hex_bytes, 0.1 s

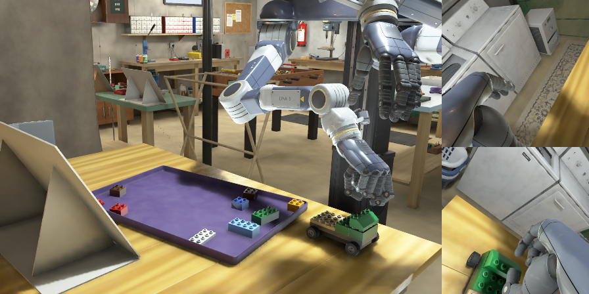R 302 360 837, -8 99 -8, 63 -1 -78, 9, tips 17 29 106, 18 63 108, 6 44 68, -10 41 59, -21 40 53. L 247 127 711, -16 99 -2, -19 -1 98, 96, tips 15 12 123, 21 -106 124, 4 -106 125, -13 -107 122, -28 -104 102. Base. Camera 1426, 0 27 96, 100 -1 0

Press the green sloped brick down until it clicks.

7F98057EF8158218E4E848008008008008008008008008118017FA818800800800800800800800800800000800800800800800800800800800800800800800800800800800800
